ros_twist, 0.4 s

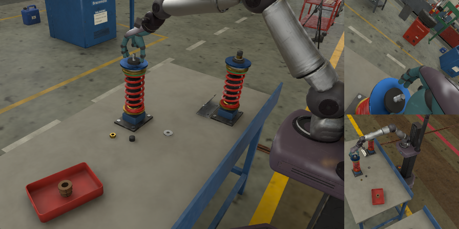R 756 8 1043, 1 0 -100, 100 -1 1, 61, tips 15 9 124, 24 85 126, 6 85 125, -10 40 66, -22 39 59. Base. Camera 65 869 1502, 42 -72 -55, -84 -54 7

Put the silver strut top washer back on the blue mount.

twist: {linear: {x: -0.001, y: 0.001, z: 0.066}, angular: {x: 0.00, y: 0.00, z: 0.00}}
gripper: {position: 0.061}
thumb: {thumb_x: 0.000, thumb_y: 0.000, thumb_z: 0.000}
index: {index_x: 0.000, index_y: 0.000, index_z: 0.000}
middle: {middle_x: 0.000, middle_y: 0.000, middle_z: 0.000}
ring: {ring_x: 0.000, ring_y: 0.000, ring_z: 0.000}
little: {little_x: 0.000, little_y: 0.000, little_z: 0.000}
cmd_vel: {linear: {x: 0.000, y: 0.000}, angular: {z: 0.000}}
